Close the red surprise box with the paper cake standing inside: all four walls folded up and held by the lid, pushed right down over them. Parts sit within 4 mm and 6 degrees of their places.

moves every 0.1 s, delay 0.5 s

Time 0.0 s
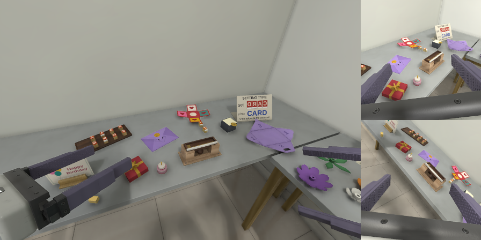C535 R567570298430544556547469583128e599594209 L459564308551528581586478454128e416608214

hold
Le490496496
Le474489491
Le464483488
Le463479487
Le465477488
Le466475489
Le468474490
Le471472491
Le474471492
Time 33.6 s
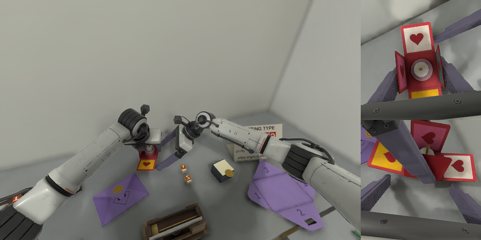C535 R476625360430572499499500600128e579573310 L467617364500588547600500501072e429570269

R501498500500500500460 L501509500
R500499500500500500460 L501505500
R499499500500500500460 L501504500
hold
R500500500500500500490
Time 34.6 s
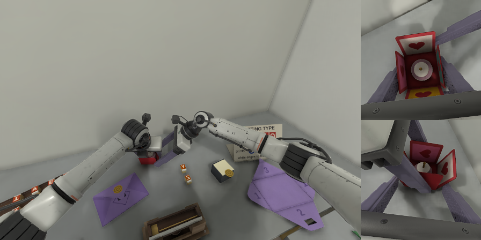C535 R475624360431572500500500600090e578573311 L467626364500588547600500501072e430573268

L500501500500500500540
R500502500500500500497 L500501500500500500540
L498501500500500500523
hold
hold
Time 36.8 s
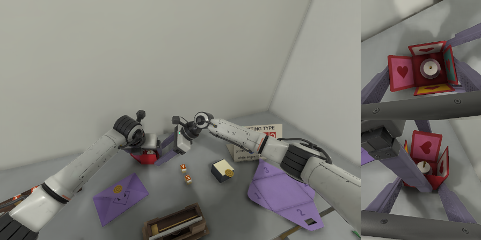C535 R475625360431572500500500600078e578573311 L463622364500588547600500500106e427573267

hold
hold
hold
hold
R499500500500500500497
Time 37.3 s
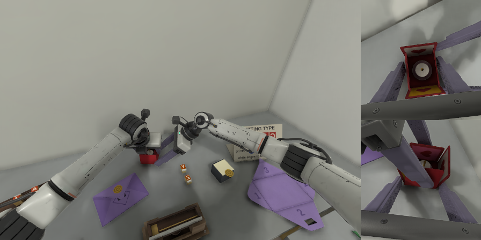C535 R475625360431572500500500600080e578573310 L467621364500588547600500500067e429572268

hold
hold
hold
R500500500500500500497
hold
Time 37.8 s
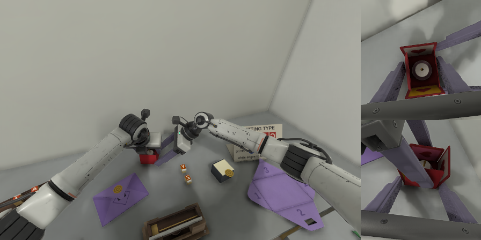C535 R475625360431572500500500600080e578573310 L467622364500588547600500500067e429572268

R500500500500500500497
hold
R500500500500500500497
hold
L500500500500500500510
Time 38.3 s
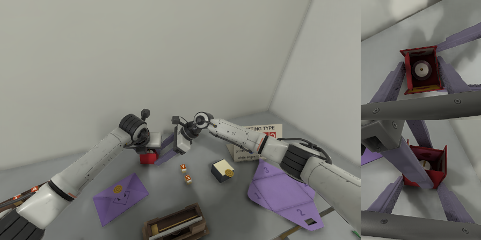C535 R475625360431572500500500600074e578573311 L467622364500588547600500500067e429572268

hold
hold
hold
hold
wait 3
L500496500
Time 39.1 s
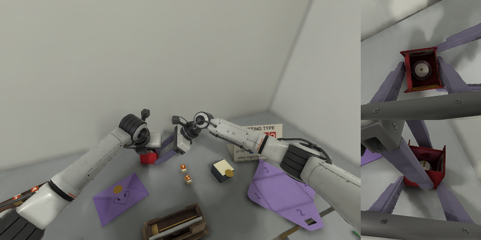C535 R475625360430572500500500600072e578573311 L467622364500588547600500500071e429572268

L500490500500500500504
L499479499
L498469497500500500522
L496463492500501500500
L494465485500503500513
L489476473501507500500
L483488462501510499503
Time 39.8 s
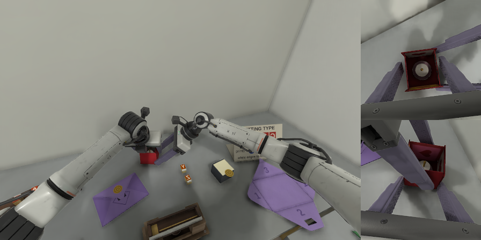C535 R475625360430572500500500600072e578573311 L467619364500588547600500500077e429572268

L480496455501513499500
L479500451501515499503e458518463
L479502450501515499500
L479503449501515499503
L479502449501515499500
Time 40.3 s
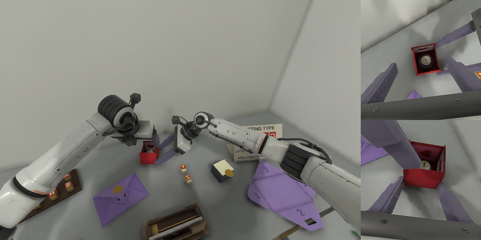C535 R475625360430572500500500600072e578573311 L463602354504587548600500493106e420568267

L479502449501515499503
L479502449501516499500
L479502449501516499503
L479501449501515499500
L479502449501515498503
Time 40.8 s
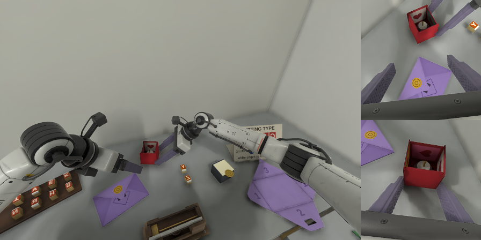C535 R475625360430572500500500600072e578573311 L452602327518585549594499466112e397576246

L479502449501515498500
L479503449501515499500
L481508454501512499500
L484514461501509499500
L487520470500505500500
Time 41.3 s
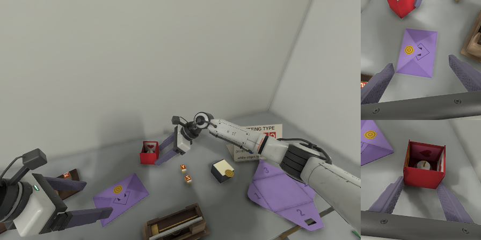C535 R475625360430572500500500600072e578573311 L440602300533583545581500441121e379574216

L489523477
L493519485
L496512491
hold
hold
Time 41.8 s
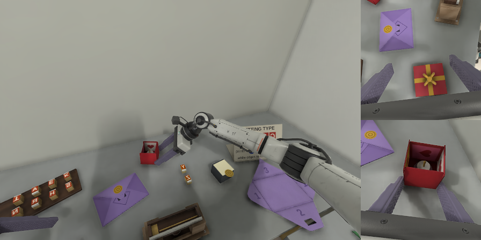C535 R475625360430572500500500600072e578573311 L430607275543582538566500425121e372550182

hold
L500504500
L501509500500500500467
L501515501
L501518501
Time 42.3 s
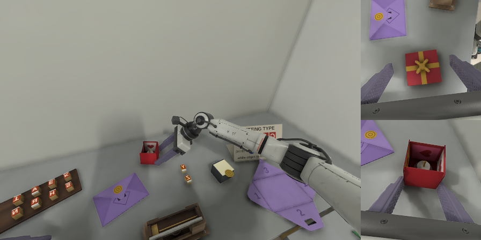C535 R475625360430572500500500600072e578573311 L428614269543582538566500425121e373537176

L501519500
L501517500
L500512500
L500508500
hold
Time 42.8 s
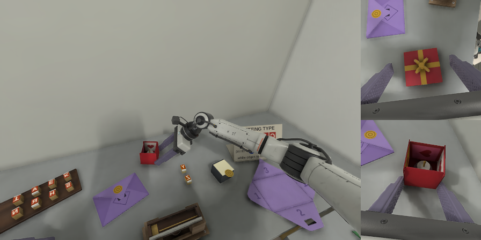C535 R475625360430572500500500600072e578573311 L428619270543582538566500425119e372540177

hold
hold
L500500500500500500497
hold
hold
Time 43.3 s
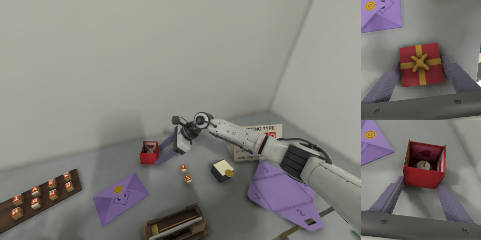C535 R475625360430572500500500600072e578573311 L428626270543582538566500425088e373546178

L500500500500500500497
hold
L500500500500500500497
hold
L500500500500500500497
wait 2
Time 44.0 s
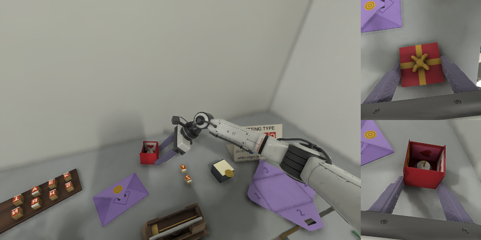C535 R475625360431572500500500600072e578573311 L428626270543582538566500425082e373547178

L500500500500500500497
hold
hold
hold
hold
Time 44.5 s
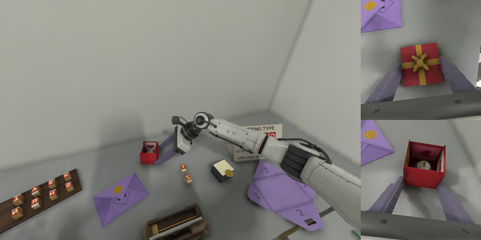C535 R475625360430572500500500600072e578573311 L428626269543582538566500425078e373546178

hold
R500500500
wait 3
L500495501
L500489503
L500477506
L500465508
L499460512
L500462517500498500500
L503472529500495500500
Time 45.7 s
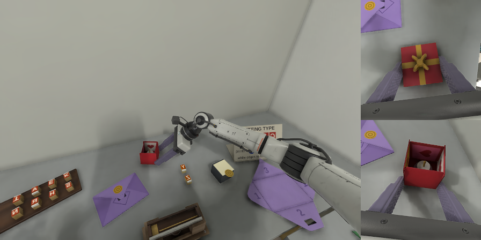C535 R475625360431572500500500600072e578573311 L428625270543582538566500425075e373546178

L506483540500492500500
L510493548500489499500
L517497551500487500500
L525498549500485500500
L530498546501484500500
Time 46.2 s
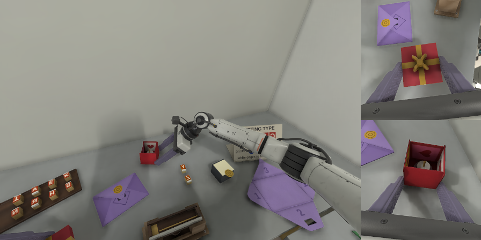C535 R475625360431572500500500600072e578573311 L428607275542582538567500426075e372546180

L531499544501483500500
L530498545501483500500
L526498545501484500500
L523499545501485500500
L522499546500485500500
